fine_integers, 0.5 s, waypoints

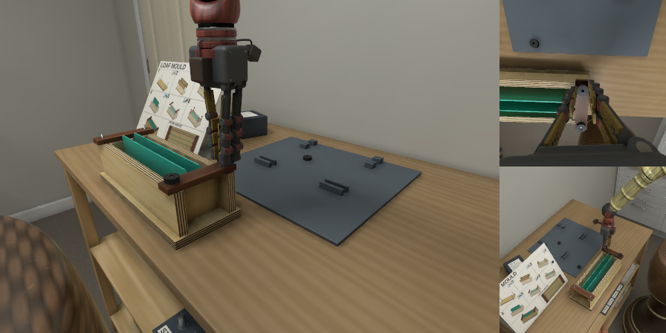R 464 187 143, 0 0 -100, 12 -99 0, 24. Base. Camera 183 -218 325, 59 70 -40, 76 -65 -1
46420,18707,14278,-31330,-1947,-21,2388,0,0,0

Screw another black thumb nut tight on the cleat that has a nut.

46443,18727,14296,-31198,-3541,-111,103,1,3,-1
